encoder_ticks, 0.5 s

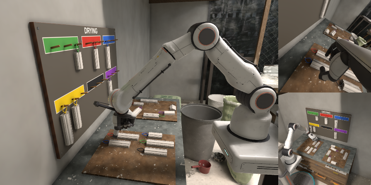R joints -6 40 94 151 -66 -26, 691 -72 865, 18 0 -98, -10 -99 -2, 32, tips 22 29 161, 22 104 162, 9 62 105, -14 57 94, -30 56 84. Torso joints 537. Base. Camera 490 741 1382, 9 -94 -32, -100 -9 -1
1977,2498,3118,3764,1301,1756,32,22,29,161,22,104,162,9,62,105,-14,57,94,-30,56,84,537,0,0,2048

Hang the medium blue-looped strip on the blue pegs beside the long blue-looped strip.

1986,2559,3033,3850,1208,1680,32,22,29,161,22,104,162,9,62,105,-14,57,94,-30,56,83,537,0,0,2048
